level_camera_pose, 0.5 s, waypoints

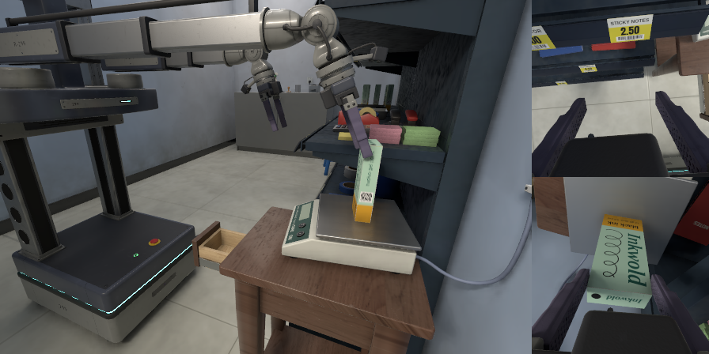R 197 113 507, 41 91 -7, 15 0 99, 70. L 46 120 854, 32 94 -13, -38 0 -92, 80. Camera 901, 0 33 94, 100 0 0
R549528377541591493515500599070 L511530463532594487462500408080

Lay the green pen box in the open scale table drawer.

R547527377546588492515501599068
